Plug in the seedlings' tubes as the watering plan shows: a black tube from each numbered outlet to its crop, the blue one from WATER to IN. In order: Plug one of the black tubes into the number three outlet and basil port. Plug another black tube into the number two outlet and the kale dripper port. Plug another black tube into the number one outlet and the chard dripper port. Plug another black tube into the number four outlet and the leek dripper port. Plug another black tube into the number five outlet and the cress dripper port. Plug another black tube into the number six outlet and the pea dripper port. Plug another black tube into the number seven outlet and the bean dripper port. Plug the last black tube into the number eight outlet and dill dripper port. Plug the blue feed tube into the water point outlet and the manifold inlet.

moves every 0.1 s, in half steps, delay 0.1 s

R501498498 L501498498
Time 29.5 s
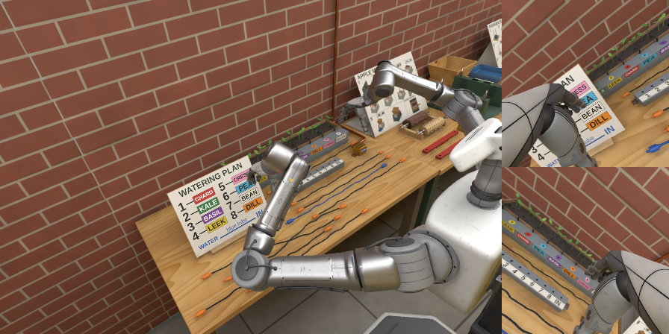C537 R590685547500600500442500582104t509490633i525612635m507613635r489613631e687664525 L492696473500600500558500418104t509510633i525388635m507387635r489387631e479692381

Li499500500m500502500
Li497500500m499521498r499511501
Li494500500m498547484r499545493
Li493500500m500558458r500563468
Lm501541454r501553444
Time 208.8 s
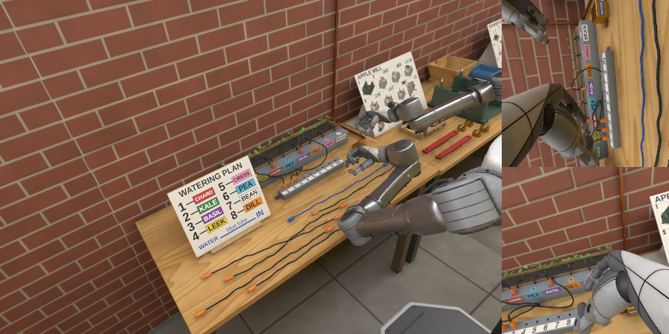C537 R600701558427566483479502598012t516531622i518571623m507547580r489544572e728650530 L576713508418556491511501401012t516469622i518429624m507453581r489457571e564711428

R509502492502500497500 L495498496
R519506484503498492500 L490500497500498500500
R534514475506496485500 L481504496501498498500
R545520466508496479500 L474506495501496498500
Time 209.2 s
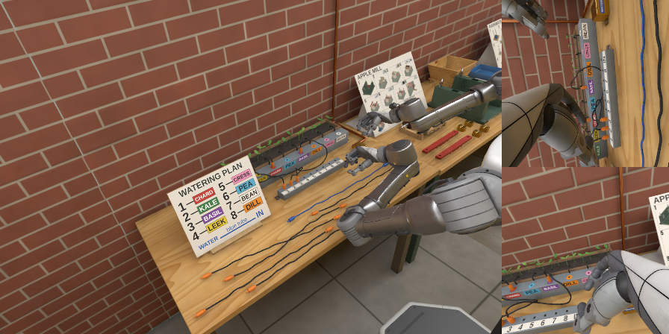C537 R605703555431571484478501598012t516531622i518571623m507547580r489544572e731648530 L574714508418556491512501401012t516469622i518429624m507453581r489457571e563711428

R560528457510494473500 L466508495501496498500
R569534452514492468500e522464494 L461510496501494496500
R574536448515492466500 L452512494501494496500
R575536451515492464500 L445514493502494497500
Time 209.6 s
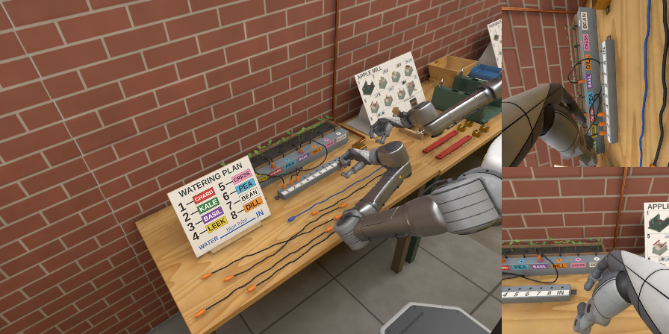C537 R620711546448585489474496596012t516531622i518571623m507547580r489544572e737642528 L566717507420558487516501401012t516469622i518429624m507453581r489457571e559711424

R570536460513492462500 L438516493502492497500
R562534471513492462500 L435516493501492496500
R555530487515492464500 L435516493502492494500e471494478
R550528500515492464500 L435518493504492495500e471492478
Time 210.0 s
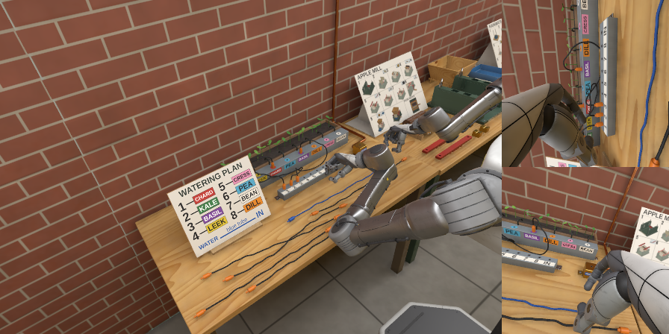C537 R635719541473596497467493594012t516531622i518571623m507547580r489544572e739639527 L553721506423561483522501402012t516469622i518429624m507453581r489457571e554711419

R543526510515492464500 L439518491502490497500
R537522518515492464500 L445518486501490496500
R532520524515494464500e466486515 L452516481502488494500
R528518526515494464500 L462516477505488494500
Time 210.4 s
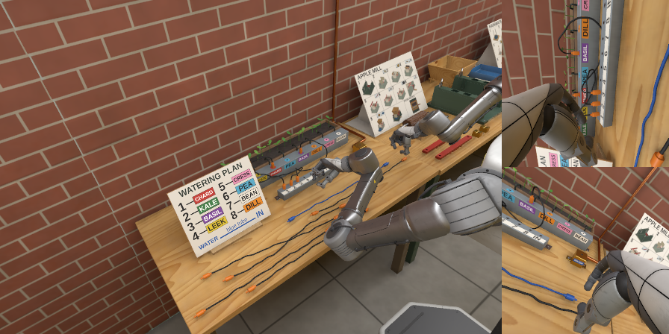C537 R644724545498600507460493591012t516531622i518571623m507547580r489544572e735636528 L541725504427564478530501405012t516469622i518429624m507453581r489457571e550711414

R527518528515492464500 L471518468503486492500
R527518528515492464500 L480518463503486492500
R526516529516494465500 L491518458503484492500
R526516529516494465500 L498520456503484492500
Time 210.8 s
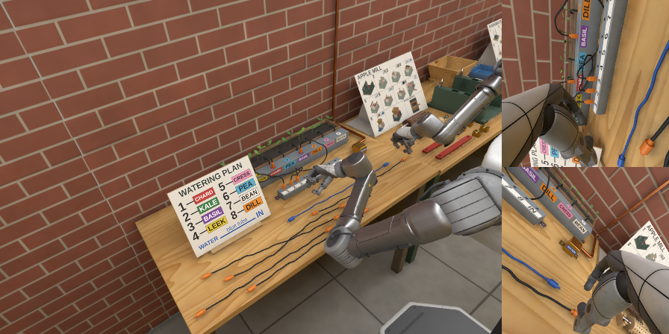C537 R651728552524595519453494588012t516531622i518571623m507547580r489544572e728636531 L536729496433569472540502409012t516469622i518429624m507453581r489457571e550714408

R526516529516492465500e459504512 L504520455502484491500
R526518529514492465500e456504512 L507520458500484493500e509518482
R524518528514494468500e460510510 L508520463501488496500
R522520524514494471500e460514510 L504516471501490496500
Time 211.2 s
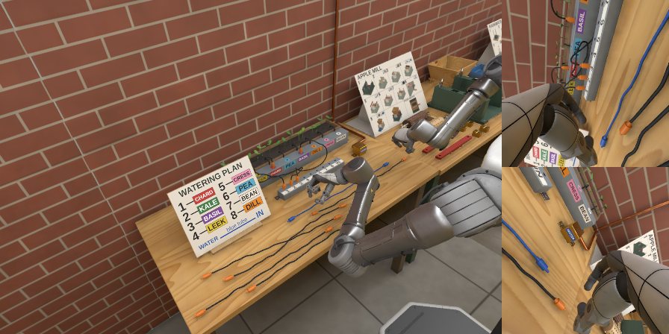C537 R658732560545584530448497585012t516531622i518571623m507547580r489544572e720637533 L538734488440573466550501413012t516469622i518429624m507453581r489457571e552718403

R518524516511494476500e464520508 L504514478501492496500
R513522512507496480500 L505512484500494497500
R508514509506498489500 L503508490
R503512502 L501506496500498500500
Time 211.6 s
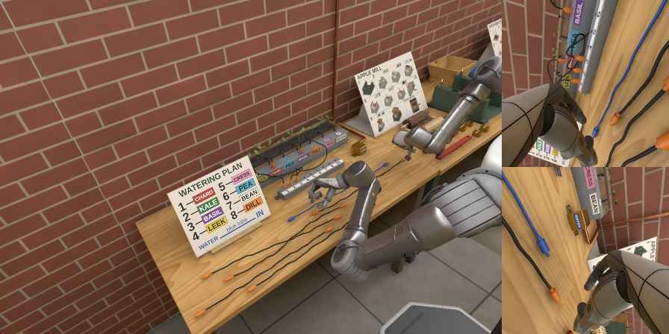C537 R661737564555575537445500583012t516531622i518571623m507547580r489544572e715641534 L539737484443574464553500415012t516469622i518429624m507453581r489457571e554720401

R501506498501500498500 L500504497
L500500497
hold
hold
R500506497 L500506500503504500500
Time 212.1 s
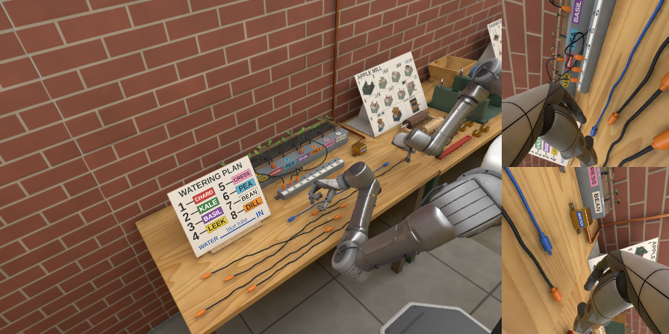C537 R661738564556574537445500583012t516531622i518571623m507547580r489544572e714641534 L539738484443574464554500416012t516469622i518429624m507453581r489457571e554720401

R500514497502500501500 L500514503503508500500
R500526497503500502500 L502526507503512502500
R500536497505500504500 L503536510505514504500
R501542496505500504500 L503542510504514501500
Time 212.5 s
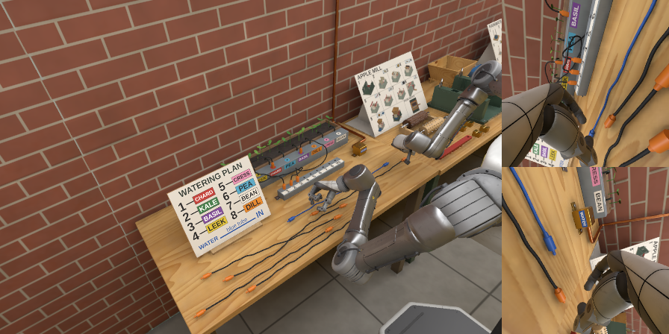C537 R661741564555574538445499584012t516531622i518571623m507547580r489544572e714644534 L539741486441574468549501413012t516469622i518429624m507453581r489457571e554721399

R502538497e486528499 L501540508504514501500
R501532496 L502534504
R500524497 L500528500502504501500
R500516497 L500518500
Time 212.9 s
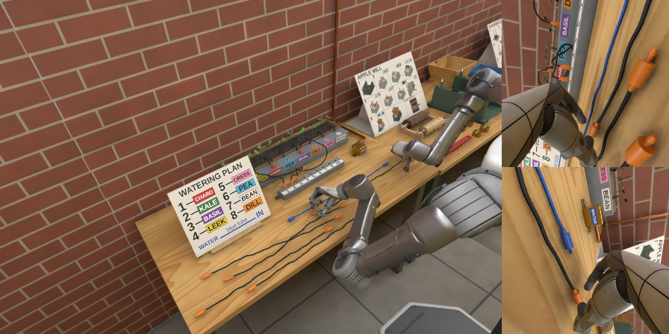C537 R661750564554574539445496584012t516531622i518571623m507547580r489544572e711652534 L539750488438574475542504409012t516469622i518429624m507453581r489457571e554722395

R500510497 L498512499
R498506499 L500508497501500498500
hold
R501500498
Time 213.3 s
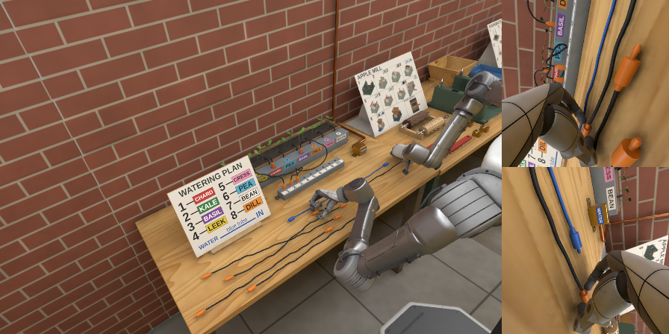C537 R661753564554574539445496584012t516531622i518571623m507547580r489544572e711653533 L539753488438574475541504409012t516469622i518429624m507453581r489457571e554722395

hold
Rt501503501i500497501 Lt500497500i500504500
Rt501504501i500496501 Lt501495500i501505500
Ri500495500 Li501505500
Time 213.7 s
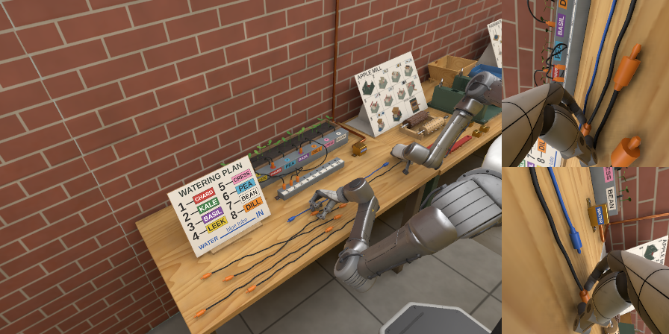C537 R661753563554574539445496583011t517531622i518570624m507547580r489544572e711653533 L539753488438574475541504409011t517469622i518431624m507453581r489457571e554722395

R500502500t501505500i501494500 Lt501495500i501505500
R500502500t501506500i501494500 Lt501495500i500505500
Ri501495500 Lt501495500i500505500
Rt501506500i501494500 Lt500498500i500503500
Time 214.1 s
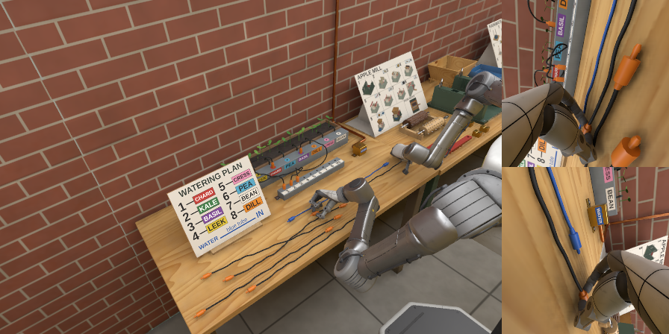C537 R661753564554574539445496583003t517536623i519565624m507547580r489544572e711653533 L539753488438574475541504409004t517465623i519436624m507453581r489457571e554722395

Rt501505498i501494497r500500499 Lt501491497i502509496m500500498r500500499
Rt501513494i502486492m500500497r500500497 Lt502482493i504517490m500500496r500500497
Rt502521490i504479486r500500497 Lt503475490i505523486
Rt502522490i504478487m500500496r500500497 Lt502477490i501521487m500500497r500500497
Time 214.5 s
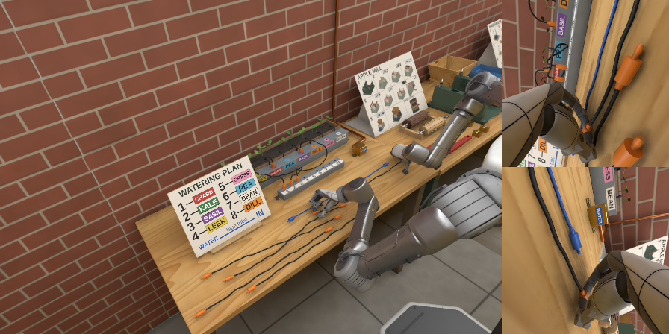C537 R661753564554574539445496583001t518538622i519563623m507547578r489544569e711653533 L539752488438574476541505409000t518463622i526440622m507453577r489457569e554722395

Rt502522491m500500497r500500497 Lt502477491i497519489m500500497r500500497
Rt502522491m500500497r500500497 Lt502477490i502521488m500500497r500500497
Rt502522491i503479488m500500497r500500497 Lt503476490m500500497r500499497
Rt502522491m500500497r500501497 Lt503477490m500500497r500499497
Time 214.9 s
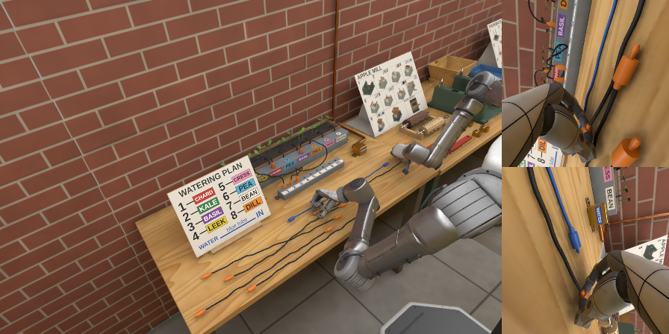C537 R661753564554574539445496584001t518538622i520563623m507547574r489544566e711653533 L539753488438574476541505409002t517463622i520439623m507453574r489456565e554722395

Rt502522490m500500497r500501497 Lt502477490m500500497r500499497
R500498497t502522490m500500497r500501497 L500500497t503476490m500500497r500499497
R500496497t502522490m500500497r500501497 L500494497t503476490m500500497
R498490496t502522490m500501497 L500486500t503476490m500499497r500499498e492492507
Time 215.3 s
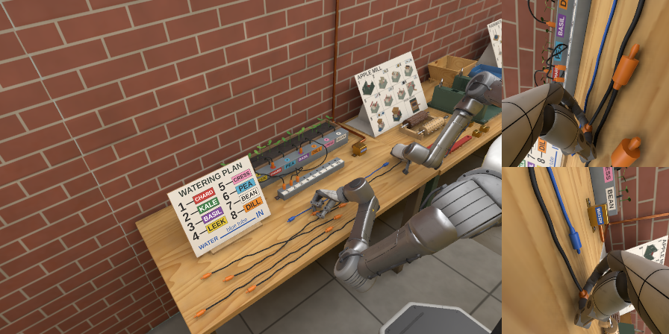C537 R661753564554574539445496583001t518538622i519563623m507547570r489545562e711653533 L539752488438574475541504409001t517463622i520439623m507453570r489455561e554722395

R494482495502500501500t502518493i504483491r500501498 L499476502503498500500t502481492i503518490r500499499
R485476494499502504500t501512496i502489495m500501498r500501498 L498464506506496499500t501486495i501512494m500499498r500499498
R476474492494502508500t501510496i502491496m500501499r500501499 L496454509506494499500t501489496i501510495r500499499
R466472492492504511500t501510496 L492442514507492498500t501489496i502510495
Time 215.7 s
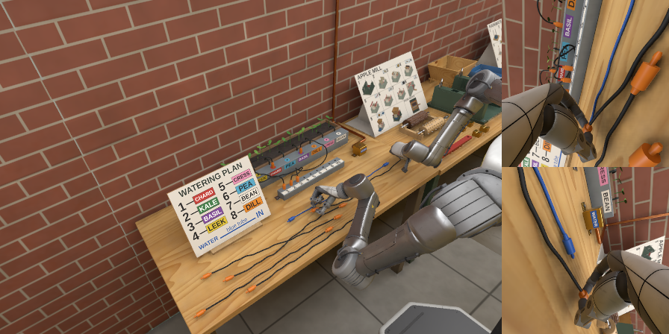C537 R658749563552577537446496584002t518538622i519563623m507549567r489547559e711651534 L539746490439575476543507410002t517463623i519438623m507451567r489454559e553721397

R457470490489506514500t501510496e485480504 L487432518511490496500t501488496
R448466489487508518500e482478504 L483422522514486495500
R438462486484508521500e485480504 L481414526515484496500
R431464485483508522500e488484503 L477408528518482496500
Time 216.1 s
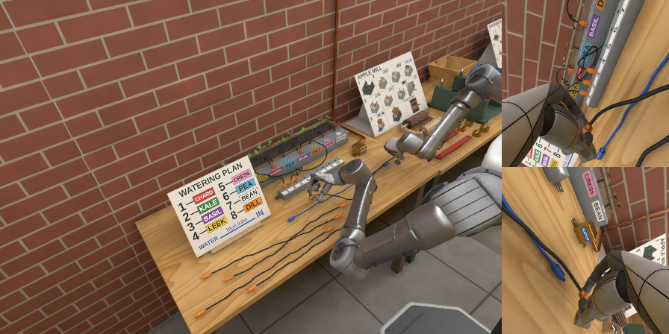C537 R649743561545585529450497587002t518538622i519563623m507549567r489547559e710647534 L536732494443579478551512415002t517463623i519438623m507451567r489453559e553718402

R425464486481510526500e480486503 L473406530518480496500t501488496m500500501r500500501
R421466485478510529500e480486503 L472406531519480494500t501487495i502511494
R418466486477512530500t501511496i502489495r500500501e479490502 L470406533519480494500t501488496i502511495e493460560
R416470485478512529500t501513495i502487494m500500501e477498500 L469410532518480496500t501487495e491456558
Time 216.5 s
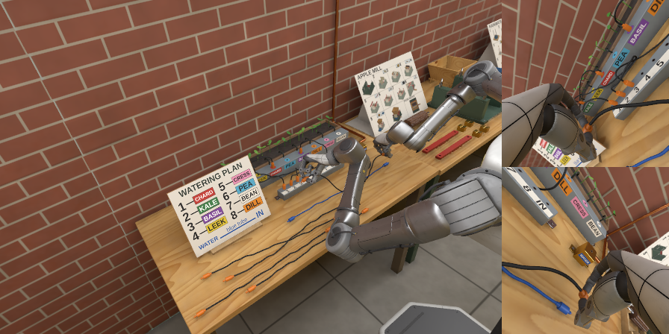C537 R629736557526596510458503591002t518538622i520563623m507549567r489547560e705643535 L530710502451585481565522427002t517463623i519438623m507451568r489453560e551711417

R416468485480512530500t501511496i501489495e474502501 L465410534520480497500t501488496i502510495
R418470483479512532500t501513495i501487494e474504501 L459416534521482496500t501488496
R418468486477512530500t502516494i503485493 L455418536519482494500t501488496
R418468486477510530500t502518492i504483491 L450424537518482496500t501486495i502513494
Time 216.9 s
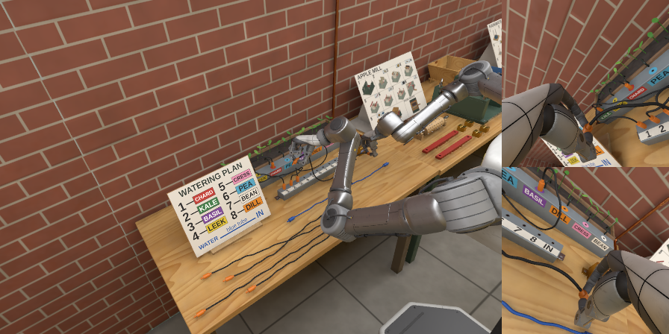C537 R612731554508600494465508593002t518538622i519563623m507549568r489547560e702643535 L522694510456589486574528439002t517463623i519438624m507451568r489453560e550703426

R418468486479510532500t502520491i504481489 L443430539517484498500t502484493i503515492
R419472484478512529500t502522490i503479488 L437436540517484498500t502481492i503517491
R418472483478512529500t502523490e467516498 L434438541517484498500t502479491i504519489
R418470483479512532500t502523490e467514498 L430442543518484496500t503478490i502521487
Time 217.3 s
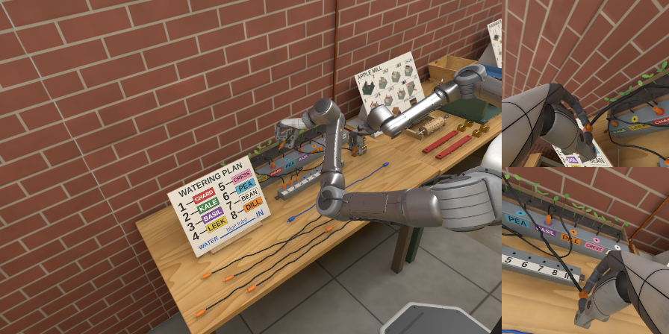C537 R591724550483595476470519594001t518538622i520562624m507549568r489547560e695646535 L508678520461592492583532454001t518462622i523439624m507451568r489453560e547687439

R416470485479512532500t502522490 L429446541518486496500t503477490i501522486
R418470483477512530500t502522490 L433454539517486498500t503476490
R418470483478512529500t502522490 L438466536518484499500t503476490i505521487
R419470484478512529500t502522490 L446484532520482497500t503476489
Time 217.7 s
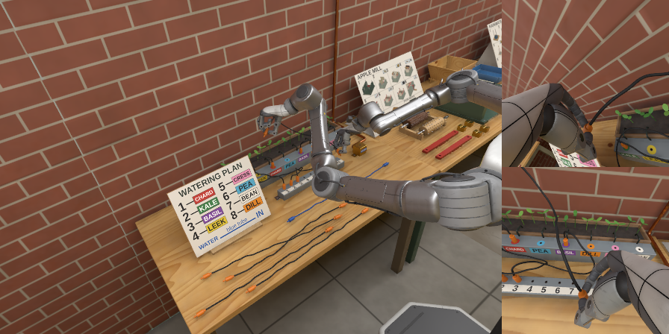C537 R574718547463586464473527592001t518538622i521563624m507549568r489547560e690649534 L495670529465593498588533467002t517463623i519439624m507451568r489453560e546677445

R418474483477512530500t502522490e458532489 L454502528521482496500t503476489
R420478483478512529500t503522490e458534486 L463524522522480497500t503476489
R425482483480512527500t503522490e455538484 L471542518522480497500t503476489
R432494487484510525500t503522490e457544480 L480564513524478495500t503476489
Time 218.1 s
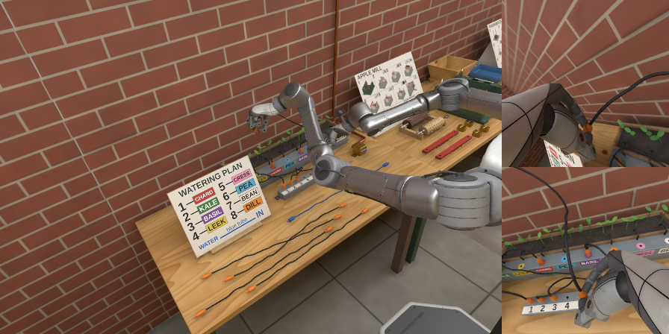C537 R554712543441567454475539589001t518538622i521563624m507549568r489547560e679657531 L485673536468595508594532487002t517463623i519439624m507451568r489453560e549669451

R440506487485510524500t503522490e458548479 L490580507526476495500t503476489
R450518487487508520500t503522490 L496594502526476495500t503476489
R460532490491508516500t503522490 L499598502525476494500t503476489
R470540493496506512500t503522490 L502600501525476494500t503476489
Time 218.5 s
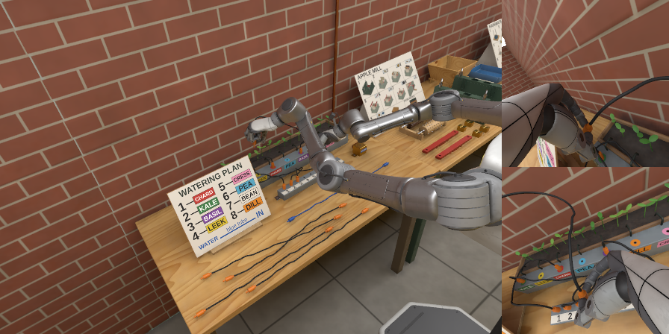C537 R542715541430553451473544586001t518538622i521563624m507549568r489547560e672666527 L483693538471594520595528511002t517463623i519439624m507451568r489453560e553676450

R478546493501504508500t503522490 L504596501528476493500t503478490i504520488
R488550493506502505500t503522490 L503590500529478494500t503476489i505521486
R493552492513502502500 L502580501529482494500t503478490i504520488
R496550495520502500500 L500568500532486494500t503477490
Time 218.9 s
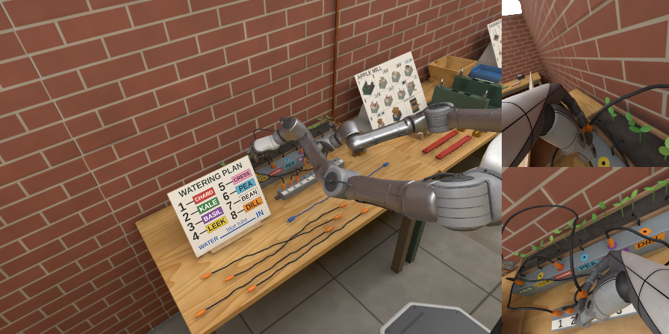C537 R538724540428551453473541587001t518538622i521563624m507549568r489547560e669674523 L484710540471590532594520529002t517463623i519439624m507451568r489453560e556681449

R498542496524500501500 L503556500534488495500t503476490i505521487
R499532494526500499500 L501546498534490495500t503478491i504520488
R499526494526502499500e489536474 L501538498534494495500t502484494i503515492m500500499r500500499
R496518495526502502500e490532477 L500526500532498497500t502489496i502510495e494528475
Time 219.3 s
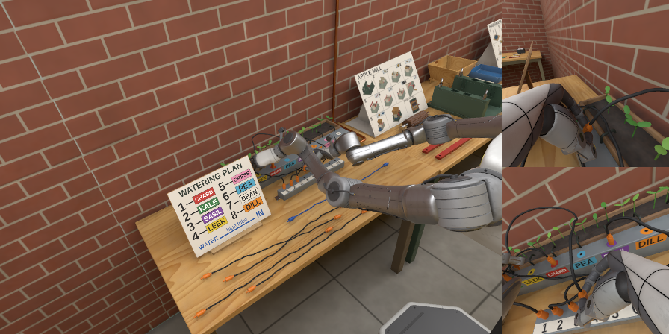C537 R537733540428559463473526593001t518538622i521563624m507549568r489547560e667684518 L483722541471581551591508540002t517463623i519439624m507451568r489453560e558688446

R496512495524500501500e490530477 L500518500530498500500t502486495i502512494
R499508494520500500500e491526478 L501510498526500499500t502488496i499512494
R500506497517500500500t504520491i502481489e493520482 L502508497520500500500t502489496i500511495m500500501
R500502497512500501500t501516494i501484492m500500499r500500499 L501504498514500501500
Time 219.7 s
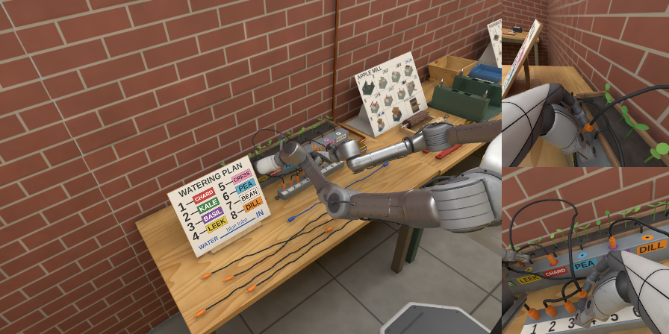C537 R536736540428564474474510596001t518538622i521563624m507549568r489547560e667689514 L483726542471569566591498542002t517463623i520438624m507451567r489453559e557696440

R501502498509500502500t501510497i501489495 L501504498510500500500t501488496
Rt501511496
Rt501511496i502489495 L502498497503500500500
Rt501511496
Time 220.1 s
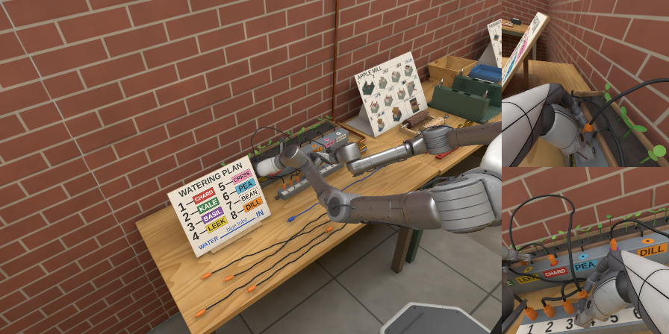C537 R536737540428565477473504596002t518538622i520563624m507549567r489547560e666692512 L483727543471565570591495542002t517463623i519438624m507451568r489453559e557698438

R502498497
L501496498
hold
hold
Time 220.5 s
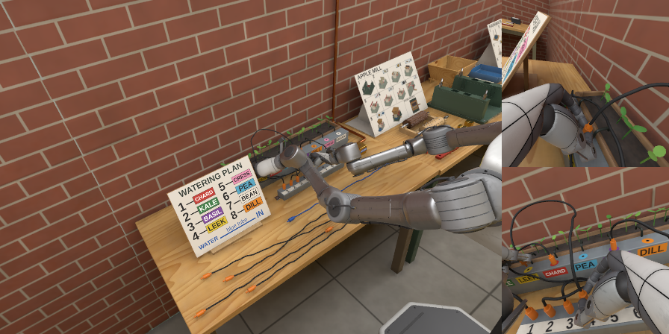C537 R536737540428565477473504596002t518538622i519563624m507549567r489547559e666692512 L483727543471565570591495542002t517463623i519438624m507451568r489453559e557698438

R504498501
hold
hold
hold
